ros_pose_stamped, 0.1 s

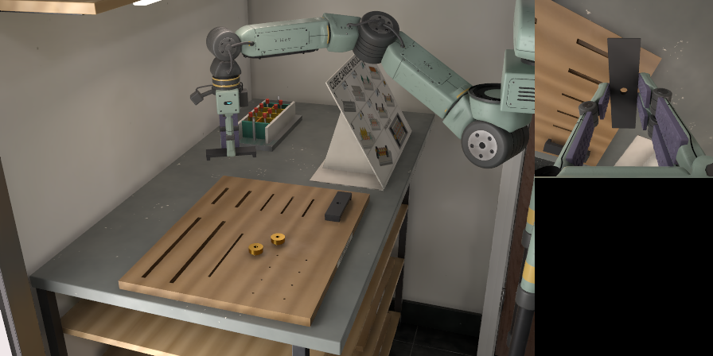R 820 84 128, -1 0 -100, 41 -91 0, 34. Base. Camera 261 1377 690, 31 -85 -42, -94 -33 -3
pose: {position: {x: 0.8202, y: 0.0840, z: 0.1284}, orientation: {x: 0.977, y: 0.212, z: -0.003, w: 0.001}}
gripper: {position: 0.0335}
base: {forward: 0.0000, left: 0.0000, turn_left: 0.000}

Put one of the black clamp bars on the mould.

pose: {position: {x: 0.8201, y: 0.0831, z: 0.1285}, orientation: {x: 0.977, y: 0.212, z: -0.003, w: 0.000}}
gripper: {position: 0.0013}
base: {forward: 0.0282, left: -0.0335, turn_left: -0.107}
